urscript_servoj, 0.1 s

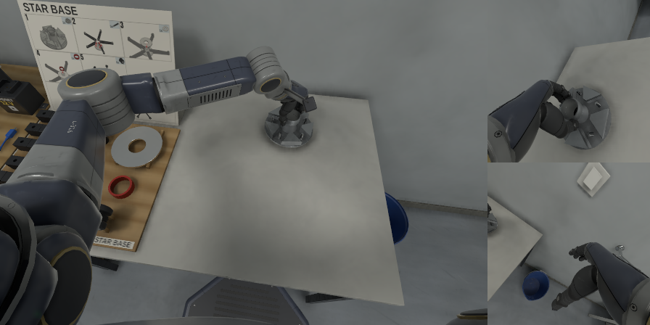R joints 76 86 -45 91 78 -98 8, 463 -427 314, 0 0 -100, 100 0 0, 96, tips 15 -12 123, 21 106 124, 4 106 125, -13 107 122, -28 104 102. L joints 14 77 -89 73 61 -54 28, 585 -46 63, 1 0 -100, -80 60 0, 37, tips 14 -20 124, 24 -74 126, 5 -70 124, -10 -42 56, -22 -42 51. Torso joints 506. Base. Head 9 58. Camera 103 9 572, 52 8 -85, 16 -99 0
servoj([1.3181, 1.5036, -0.7937, 1.5809, 1.3623, -1.7078, 0.1405]) # right
rq_move(0) # right
set_thumb([0.015, -0.012, 0.123]) # right
set_index([0.021, 0.106, 0.124]) # right
set_middle([0.004, 0.106, 0.125]) # right
set_ring([-0.013, 0.107, 0.122]) # right
set_little([-0.028, 0.104, 0.102]) # right
servoj([0.2467, 1.3519, -1.5488, 1.2706, 1.0569, -0.9355, 0.4896]) # left
rq_move(157) # left
set_thumb([0.014, -0.020, 0.124]) # left
set_index([0.024, -0.074, 0.126]) # left
set_middle([0.005, -0.070, 0.124]) # left
set_ring([-0.010, -0.042, 0.056]) # left
set_little([-0.022, -0.042, 0.051]) # left
set_torso([0.506])
set_base([0.000, 0.000, 0.0000])
set_head([0.1579, 1.0123])

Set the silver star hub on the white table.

servoj([1.3181, 1.5055, -0.7927, 1.5798, 1.3631, -1.7085, 0.1403]) # right
servoj([0.3067, 1.3506, -1.5838, 1.4710, 0.9141, -1.0447, 0.7801]) # left
rq_move(197) # left
set_thumb([0.019, -0.060, 0.109]) # left
set_index([0.021, -0.051, 0.119]) # left
set_middle([0.005, -0.053, 0.118]) # left
set_ring([-0.010, -0.043, 0.056]) # left
set_little([-0.021, -0.041, 0.052]) # left
set_torso([0.505])
set_base([0.000, 0.000, 0.0002])
